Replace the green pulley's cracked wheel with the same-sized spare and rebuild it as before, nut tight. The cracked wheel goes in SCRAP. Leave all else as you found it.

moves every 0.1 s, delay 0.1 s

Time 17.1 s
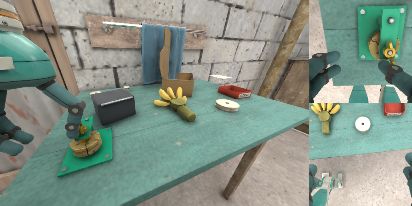C526 R584470294488591540595499531126t500425646i512574647m488574647e640450225 L455532285500600500596500528055t500534644i512462646m488463646e384482262 E485526

L496500525501504500500t500506501
L484500520501504500500t500505501
L476500511500503500500t500503501
L476500497500503500500
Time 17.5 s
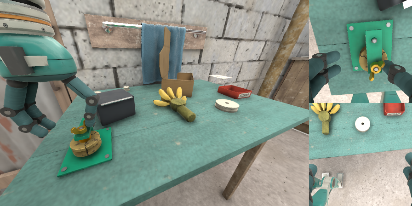C526 R584470294488591540595499531126t500425646i512574647m488574647e640450225 L454532293501600500598499521063t500542646i512462646m488463646e384481263 E485526

L481500486500504501500t500497500
L493500479500504501500t500495500
L506501477499504500500t500494499
L517500485500504500500t500495499
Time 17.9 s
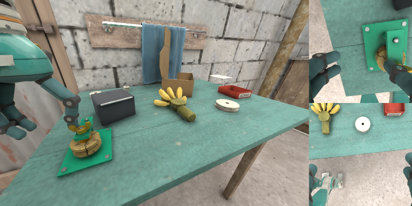C526 R584470294488591540595499531126t500425646i512574647m488574647e640450224 L448531288500600500599500516061t500541646i512462646m488463646e380480258 E485526

L524500495500505500500t500498500
L522500509500505500500
L515500520500504500500t500503501
L503500525500504500500t500505500
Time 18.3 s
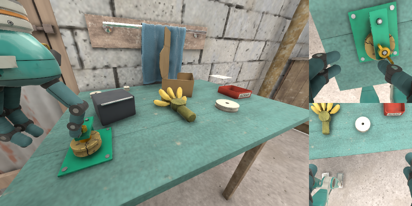C526 R584470294488591540595499531126t500425646i512574647m488574647e640450225 L456531287500600500599500511055t500534645i512462646m488463646e385482263 E485526

L491500525500504500500t500505500
L481500517500504500500t500503500
L475499506501503501500
L478500492501503501500t500498500
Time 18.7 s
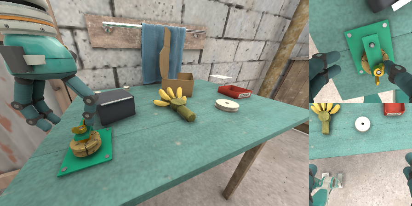C526 R584470294488591540595499531126t500425646i512574647m488574647e640450225 L454531295501600499600499504063t500542645i512462646m488463646e386481264 E485526

L485500482500504500500t500496500
L498500477499504500500t500495500
L510500479500504500500t500495500
L520500489500505500500e512500513
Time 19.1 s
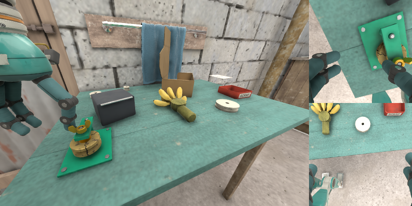C526 R584470294488591540595499531126t500425646i512574647m488574647e640450224 L448531290501600500600499499060t500540646i512462646m488463646e381480258 E485526

L524500501500505500500
L520500514500504500500t500503500
L512500523500504500500
L498499525500504500500t500505500
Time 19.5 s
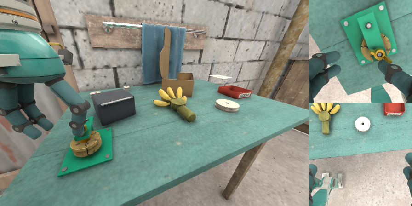C526 R584470294488591540595499531126t500425646i512574647m488574647e640450225 L456531289500600500600500492056t500535645i512462646m488463646e386480264 E485526

L486500523500503500500
L478500513501503500500t500502500
L475500501501503501500t500499500
L480500488500504501500t500497500
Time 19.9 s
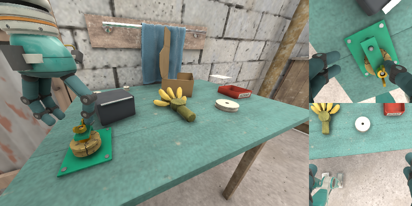C526 R584470294488591540595499531126t500425646i512574647m488574647e640450225 L453531297501600500599499486064t500543645i512462646m488463646e386479264 E485526

L489500480500504500500t500494500
L503500477500504500500t500495500
L514500481500504501500
L522500493499505501500
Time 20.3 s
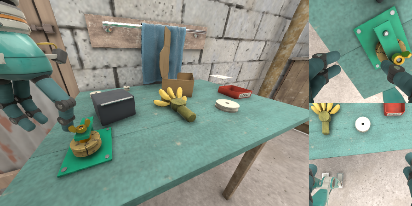C526 R584470294488591540595499531126t500425646i512574647m488574647e640450225 L449531291501600500598499482058t500538645i512462646m488463646e381478259 E485526

L523500507499505500500t500501500
L516500518500504500500t500502500
L506500524500504500500
L493500523500504500500
